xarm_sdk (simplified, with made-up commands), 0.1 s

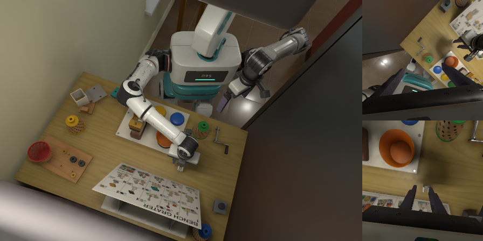R 518 -142 81, 0 -1 -100, 39 92 -1, 40. L 341 60 359, 0 0 -100, 50 -87 0, 128. Base. Camera 769 -301 1171, -39 16 -91, 9 99 13
right.set_servo_cartesian([517.5, -142.0, 81.2, -179.6, 0.3, 157.3])
right.set_gripper_position(269)
left.set_servo_cartesian([340.7, 60.3, 358.7, 180.0, 0.0, 30.1])
left.set_gripper_position(850)
base.move(0.0, 0.0, 0.0)

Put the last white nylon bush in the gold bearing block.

right.set_servo_cartesian([528.5, -132.9, 72.2, -180.0, 0.6, 157.7])
left.set_servo_cartesian([340.2, 60.5, 358.6, 179.9, 0.1, 30.1])
